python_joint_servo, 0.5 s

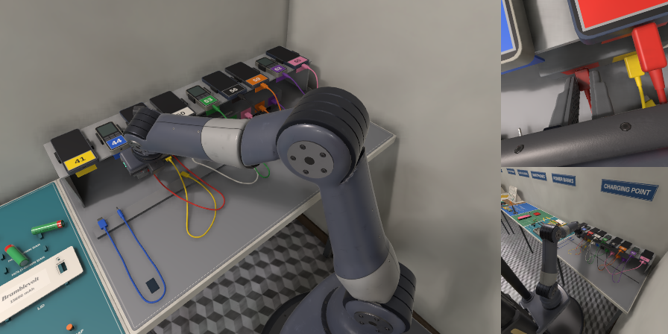R joints -21 31 72 -17 48 32, 627 172 56, 53 -2 -85, -4 -100 0, 15. Torso joints 324. Base. Camera 59 309 597, 52 -44 -73, -66 -75 -2
arm.servo_j([-0.374, 0.543, 1.264, -0.291, 0.840, 0.553])
arm.gripper.move(0.015)
torso.move(0.324)
base.move(0.000, 0.000, 0.000)

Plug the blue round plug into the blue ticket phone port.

arm.servo_j([-0.379, 0.532, 1.268, -0.292, 0.849, 0.556])
arm.gripper.move(0.030)
